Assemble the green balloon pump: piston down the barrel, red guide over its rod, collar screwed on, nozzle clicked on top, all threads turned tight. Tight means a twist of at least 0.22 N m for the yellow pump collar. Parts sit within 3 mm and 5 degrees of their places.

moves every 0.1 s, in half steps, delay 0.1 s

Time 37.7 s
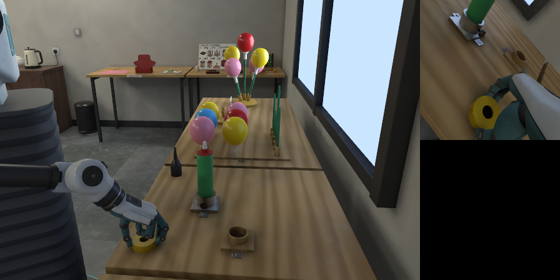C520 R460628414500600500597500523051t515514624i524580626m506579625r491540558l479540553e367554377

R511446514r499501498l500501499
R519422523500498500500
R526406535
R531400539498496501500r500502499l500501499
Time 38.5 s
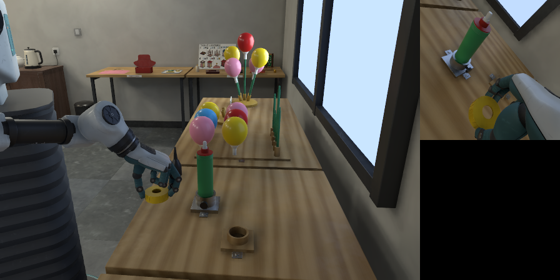C520 R469598425500600500597500526051t515514624i524580626m506579625r490543556l478542551e386534365

R545410554500496500500
R545416554500496500500
R546424559500496500500
R550432563500496500500
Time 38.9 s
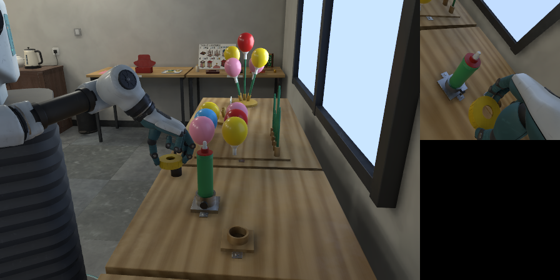C520 R478581435500600500596500529051t515514624i524580626m506579625r490543556l478542551e394542373

R556440569500496500500
R562456574499496498500
R563474579499496498500
R558506575
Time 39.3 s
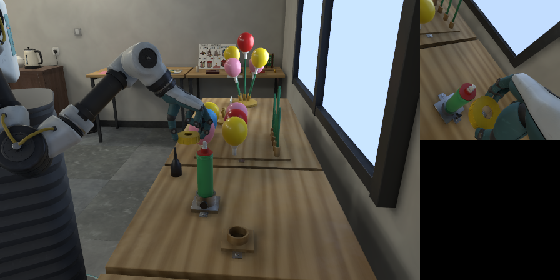C520 R489571448500600501595500531051t515514624i524580626m506579625r490543556l478542551e405564404

R548528562
R529540539499498498500
R512536516
R502522503
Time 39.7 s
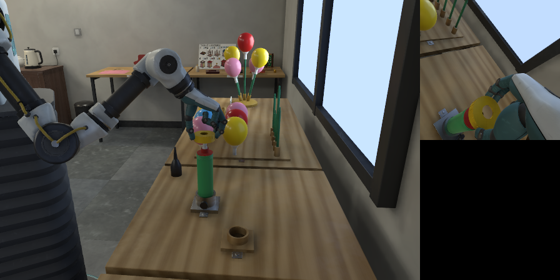C520 R498576459500600500594500533051t515514624i524580626m506579625r490543556l478542551e411569429

hold
R497498502
hold
hold
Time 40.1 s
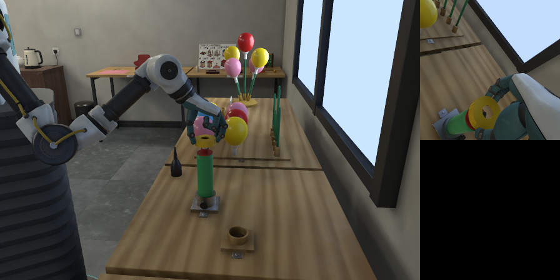C520 R498579459500600500594500533051t515514624i524580626m506579625r490543556l478542551e410570429

hold
hold
R494496499
hold
hold
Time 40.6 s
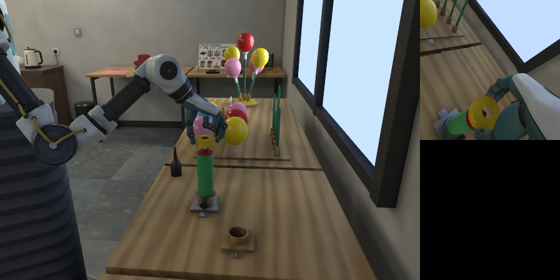C520 R498579459500600500594500533051t515514624i524580626m506579625r490543556l478542551e410570429

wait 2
R498502501
R497506499
R496510500
R497508502
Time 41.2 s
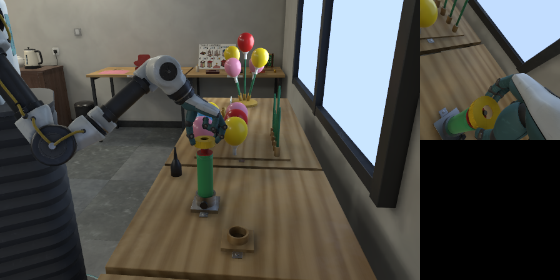C520 R498580459500600500594500533051t515514624i524580626m506579625r490543556l478542551e409570429

R497508502
R498508501
R498510501
R498510501
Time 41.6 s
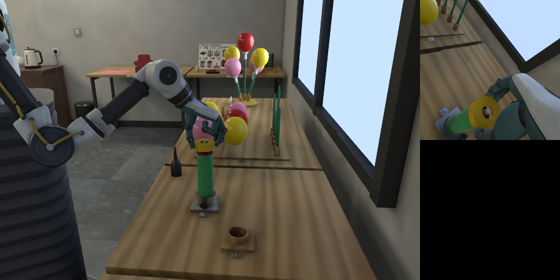C520 R498582458500600500594500533051t515514624i524580626m506579625r490543556l478542551e408571429

R497510502
R497508502
R497508502
R498508501
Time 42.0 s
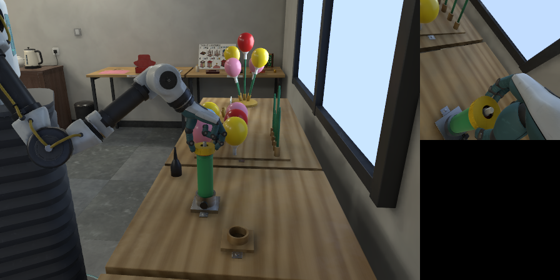C520 R498584459500600500594500533051t515514624i524580626m506579625r490543556l478542551e407571429

R498510501
R498508501
R498496501
R498496501
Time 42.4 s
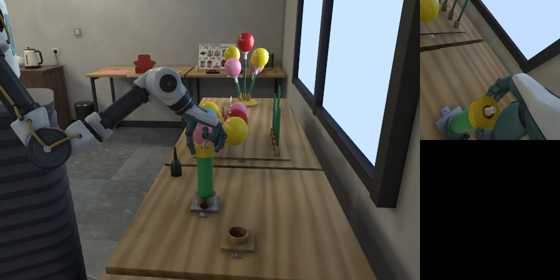C520 R498586459501600500594499533051t515514624i524580625m506579625r490543556l478542551e406572429

hold
hold
hold
hold
R498498501500526500500
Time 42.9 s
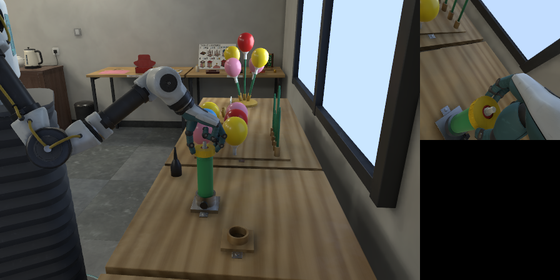C520 R498586459500600500594499533051t515514624i524580625m506579625r490543556l478542551e406571429

R498498501500554500500
R498498501498586501500
R498500501498606501500
R498500501498620501500
